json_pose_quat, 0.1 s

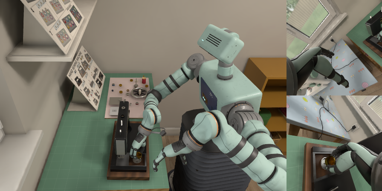R 473 99 85, 0 -1 -100, 82 57 -1, 26, tips 13 18 104, 20 57 105, 6 56 105. L 413 363 343, 0 0 -100, -100 0 0, 81, tips 13 10 103, 18 -89 104, 3 -90 105. Base. Camera 604 809 966, -16 -79 -59, -98 18 3
{"right": {"position": [0.473, 0.099, 0.085], "rotation": [0.000, 0.466, 0.885, -0.004], "gripper": 0.026, "thumb": [0.013, 0.018, 0.104], "index": [0.020, 0.057, 0.105], "middle": [0.006, 0.056, 0.105]}, "left": {"position": [0.413, 0.363, 0.343], "rotation": [0.002, 0.708, -0.707, -0.001], "gripper": 0.081, "thumb": [0.013, 0.010, 0.103], "index": [0.018, -0.089, 0.104], "middle": [0.003, -0.090, 0.105]}, "base": [0.000, 0.000, 0.000]}

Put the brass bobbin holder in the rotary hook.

{"right": {"position": [0.475, 0.099, 0.085], "rotation": [-0.001, 0.466, 0.885, -0.001], "gripper": 0.011, "thumb": [0.014, 0.034, 0.100], "index": [0.019, 0.049, 0.103], "middle": [0.005, 0.048, 0.102]}}
